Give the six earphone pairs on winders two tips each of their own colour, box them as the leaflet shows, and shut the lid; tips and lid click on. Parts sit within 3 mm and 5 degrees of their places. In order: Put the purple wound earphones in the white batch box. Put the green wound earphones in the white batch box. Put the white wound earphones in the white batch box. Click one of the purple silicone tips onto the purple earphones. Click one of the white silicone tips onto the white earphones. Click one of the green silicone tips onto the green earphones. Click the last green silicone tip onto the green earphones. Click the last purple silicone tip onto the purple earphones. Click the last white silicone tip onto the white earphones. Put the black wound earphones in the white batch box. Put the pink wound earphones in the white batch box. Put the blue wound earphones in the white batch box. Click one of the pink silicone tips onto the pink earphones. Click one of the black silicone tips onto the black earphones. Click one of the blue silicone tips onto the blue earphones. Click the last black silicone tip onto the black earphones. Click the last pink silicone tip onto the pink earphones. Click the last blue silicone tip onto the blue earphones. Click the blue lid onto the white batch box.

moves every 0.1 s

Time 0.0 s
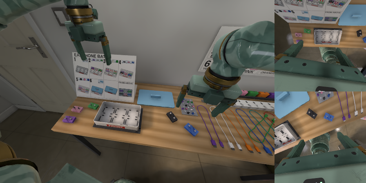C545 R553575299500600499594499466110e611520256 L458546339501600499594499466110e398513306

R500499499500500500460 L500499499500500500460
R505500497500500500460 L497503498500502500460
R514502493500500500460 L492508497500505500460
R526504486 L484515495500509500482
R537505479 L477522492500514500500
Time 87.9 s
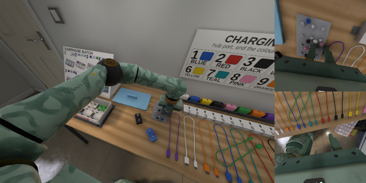C545 R619587237500600500594500466056e622547165 L543625328500600500594500465028e476545318

L501500503
L501500503
L501499503
L501499503
L501499503
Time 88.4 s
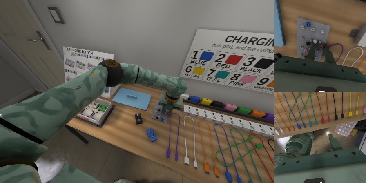C545 R619587237500600500594500466056e622547165 L544625330500600500594500465028e477546317

L501500503
L501500503
L501499503
L501499504
L501500504
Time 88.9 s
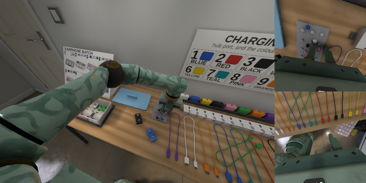C545 R619587237500600500594500466056e622547165 L544625332500600500594500465028e478547317

L501500503
L501500503
L501499503
hold
hold
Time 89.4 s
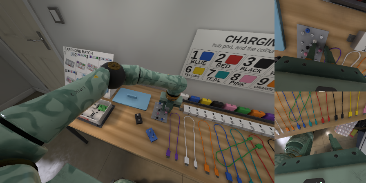C545 R619587237500600500594500466056e622547165 L545625333500600500594500465028e478547316

L500496498
L499492498
L499488499
L499486500499500500494
L497490506
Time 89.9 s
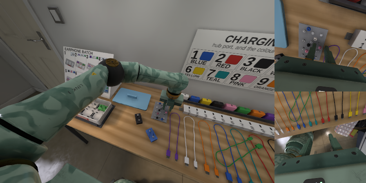C545 R619587237500600500594500466056e622547165 L545620333500600500594500465027e477544317

L494496511
L493499512
L494499512
L496499507
L498499502
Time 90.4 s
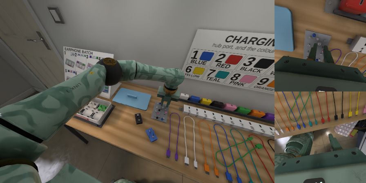C545 R619587237500600500594500466056e622547165 L542619339500600499594500465022e476545318

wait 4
L500500499
hold
hold
L500499499
hold
hold
L499505502500500500496
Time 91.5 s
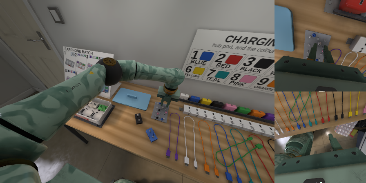C545 R619587237500600500594500466056e622547165 L542619339500600500594500465022e476545318

L499510503
L499511502
L500510500
L500507500501500500500
L500504500
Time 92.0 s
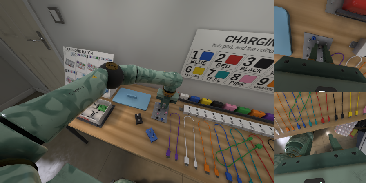C545 R619587237500600500594500466056e622547165 L542624340500600500594500465018e477548317

hold
hold
hold
L500500500500500500489
hold
hold
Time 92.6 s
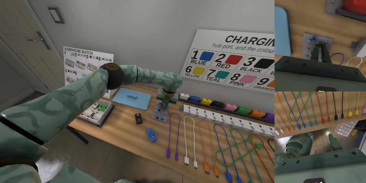C545 R619587237500600500594500466056e622547165 L542625340500600500594500465010e477549317

hold
L499495499
L499486499
L495475500500500500497
L488465500e484472508
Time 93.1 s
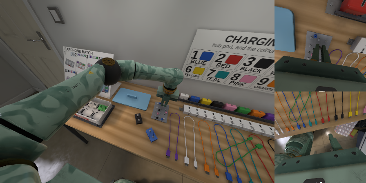C545 R619587237500600500594500466056e622547165 L540617339500600500594500465009e475545318

L475466501
L461476501
L452486501
L448494501
L447499501
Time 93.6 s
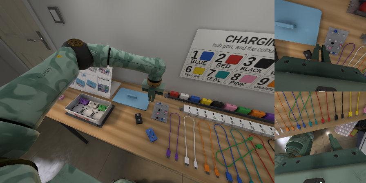C545 R619587236500600500594500466056e622547165 L517607340501600501594500465009e452533325

L447500501
L448500501
L448500501
L447500501500499501500
L448500501
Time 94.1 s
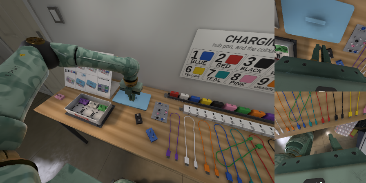C545 R619587236500600500594500466056e622547165 L489607340500600501594500466009e425532323

L448500501
L447500500
L446500500
L447500501
L448501501
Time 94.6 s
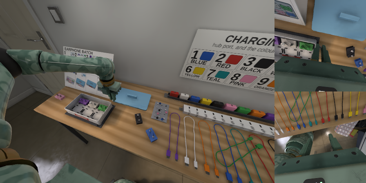C545 R619587236500600500594500466056e622547165 L461607341501600501594500466009e399534313

L447501501
L448500501e465504470
L450500500
L457501500
L469502501
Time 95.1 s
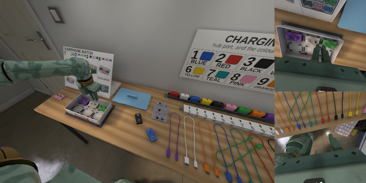C545 R619587236500600500594500466056e622547165 L435608341501600500594499466009e381538297

L481502501
hold
hold
hold
L500509500
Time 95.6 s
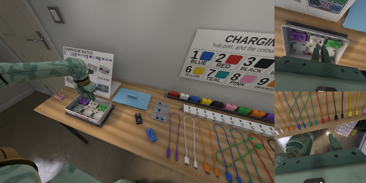C545 R619587236500600500594500466056e622547165 L432609341500600500594500466009e379539295

L500517500
L501517500
L501512500
L500508500
L500505500500499500500
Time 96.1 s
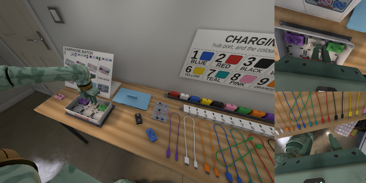C545 R619587236500600500594500466056e622547165 L432616342500600500594500466010e380540296

L500504500
L500504500500500500500
L500504500
L500504500
L500504500
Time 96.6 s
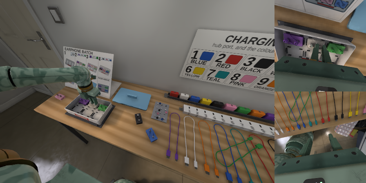C545 R619587236500600500594500466056e622547165 L432618342500600500594500466011e381541297

L500504500
hold
L500504500
hold
hold
L500500500
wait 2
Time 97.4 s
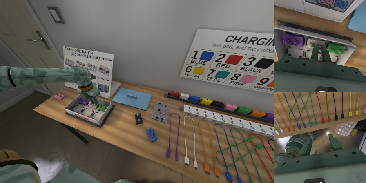C545 R619587236500600500594500466056e622547165 L432618342500600500594500466012e381541297

hold
L500500500
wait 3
L500500500500500500510
L500500500500500500506
hold
hold
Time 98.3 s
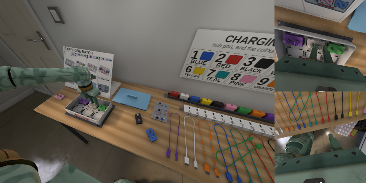C545 R619587236500600500594500466056e622547165 L432618342500600500594500466018e381541297

L500498499
L500492499
L503486499
L512479496500497500500
L524476491500494500500
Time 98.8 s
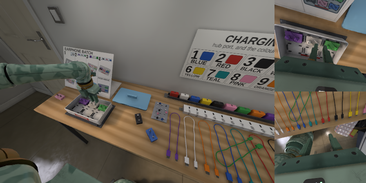C545 R619587236500600500594500466056e622547165 L436611340500600500595500469018e381539297

L536483488500492500500
L544493486500490500534
L547498485500490500500
L548500484500491499500e531490526
L548500484500490499500
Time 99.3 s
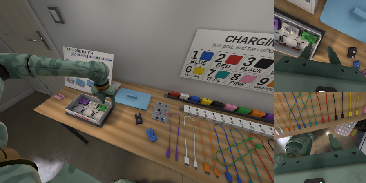C545 R619587237500600500594500466056e622547165 L461608333500600500599500487052e393535309

L547499484500490499500
L547500484499491499500
L548500484499491499500
L548500484500490499500
L546502485500490499500
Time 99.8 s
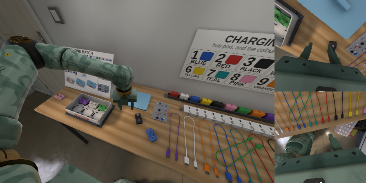C545 R619587237500600500594500466056e622547166 L487608324500600500600501506052e417531321

L545507486500491499500
L540511487500492499500
L525515491500493499500
L512515496500495499500
L504509499
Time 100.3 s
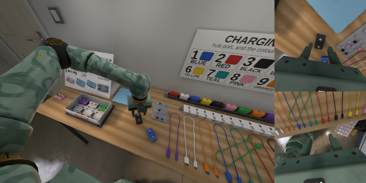C545 R619587237500600500594500466056e622547165 L502615319500600500598501519052e436533325

hold
hold
L498506500
L497513500
L497514500500499500500
